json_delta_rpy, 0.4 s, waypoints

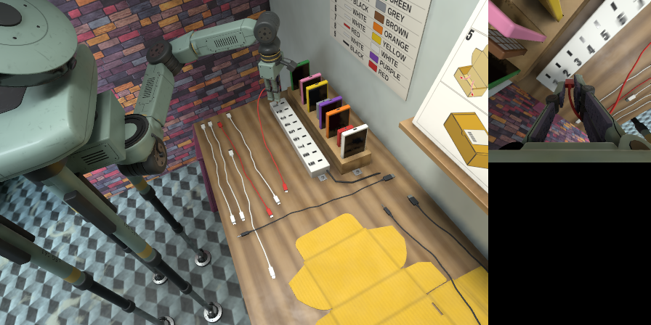R 685 180 124, -2 2 -100, -70 -72 0, 14. Base. Camera 475 -664 798, 2 66 -75, 94 -27 -20

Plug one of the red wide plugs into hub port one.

{"arm": {"position": {"x": 27.4, "y": 23.4, "z": 0.0}, "rotation": {"roll": 1.0, "pitch": 0.8, "yaw": -38.8}, "grip": 0.05}, "base": {"forward": -0.2, "left": -0.3, "turn_left": 0.0}}
